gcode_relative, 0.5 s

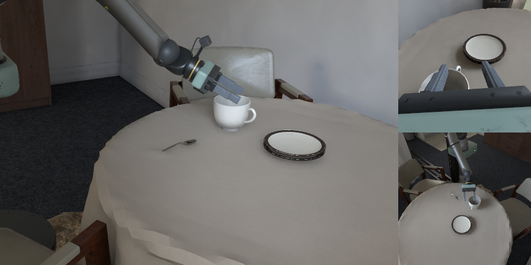R 600 -517 843, 64 -63 -43, -70 -71 0, 65. Base. Camera -193 -1518 1295, 51 76 -41, 84 -55 3

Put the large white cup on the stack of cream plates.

G91 G1 X-28.0 Y82.3 Z-2.6 A0.1 B0.1 C0.4 S108.2
